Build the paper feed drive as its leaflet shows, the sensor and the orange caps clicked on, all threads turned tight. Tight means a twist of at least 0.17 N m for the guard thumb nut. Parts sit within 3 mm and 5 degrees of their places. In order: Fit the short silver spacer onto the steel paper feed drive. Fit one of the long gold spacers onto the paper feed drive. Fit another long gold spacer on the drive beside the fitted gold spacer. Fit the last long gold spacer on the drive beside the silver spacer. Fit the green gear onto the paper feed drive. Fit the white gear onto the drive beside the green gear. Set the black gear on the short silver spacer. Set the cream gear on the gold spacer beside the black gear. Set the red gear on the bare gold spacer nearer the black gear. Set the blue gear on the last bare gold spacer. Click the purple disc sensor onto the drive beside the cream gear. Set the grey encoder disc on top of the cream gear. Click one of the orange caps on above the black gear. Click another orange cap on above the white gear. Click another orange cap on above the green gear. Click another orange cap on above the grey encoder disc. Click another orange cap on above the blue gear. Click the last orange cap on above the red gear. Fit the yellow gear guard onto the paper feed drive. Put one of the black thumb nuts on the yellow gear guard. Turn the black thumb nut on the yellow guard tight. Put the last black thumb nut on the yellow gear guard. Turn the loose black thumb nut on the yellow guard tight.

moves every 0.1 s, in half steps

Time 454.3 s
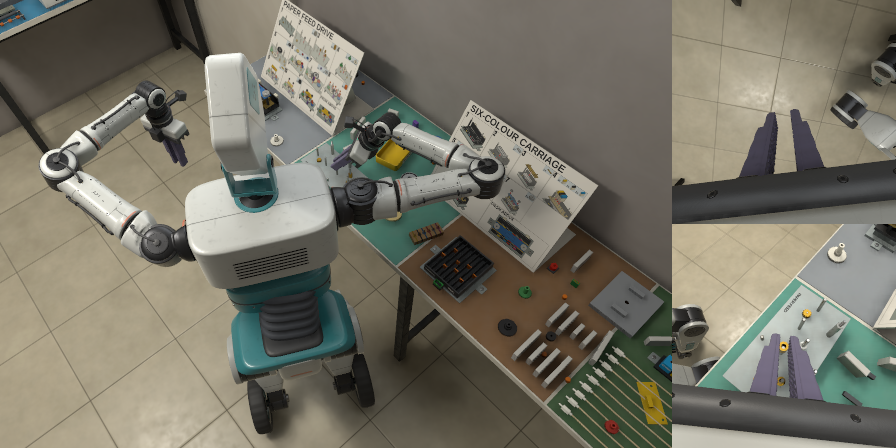C555 R481819525443580521534500594012e576763462 L363807523500600500587500450019e321741461

hold
R500512500
R500522500
R500530500
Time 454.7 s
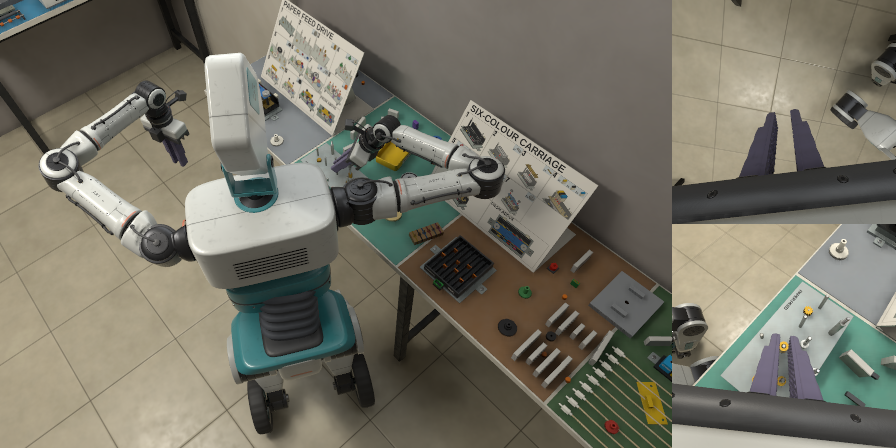C555 R481822525443580521534500594012e576764463 L363807523500600500587500450019e321741461

R500532500
R500526500
R500516500500500500510
R500508500500500500507
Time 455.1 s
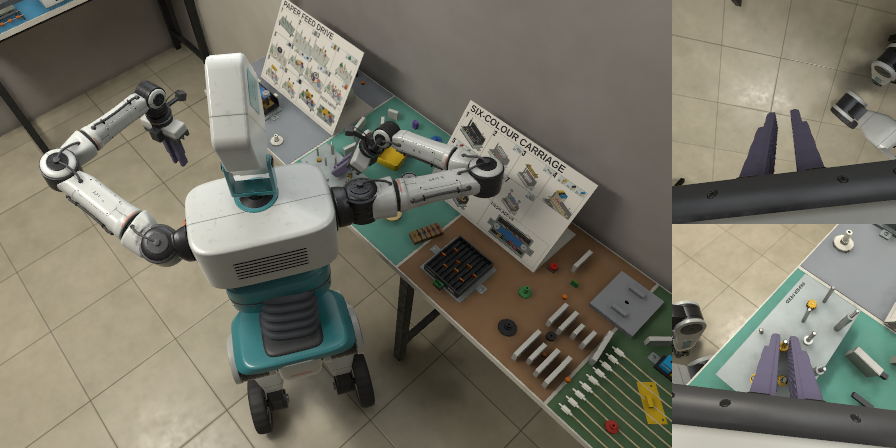C555 R481827525443580521534500594012e576764463 L363807523500600500587500450019e321741461

hold
hold
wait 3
R500498500
hold
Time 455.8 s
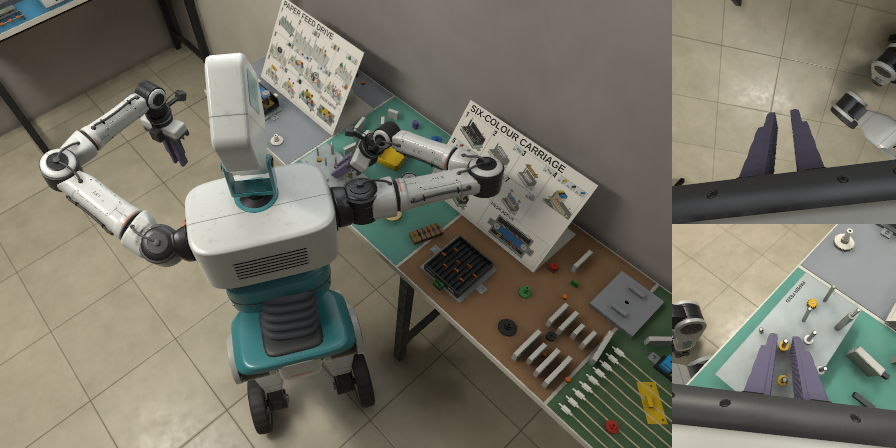C555 R481827525443580520534500594019e576764463 L363807523500600500587500450019e321741461

hold
hold
R500490500
R500476500
R500454500
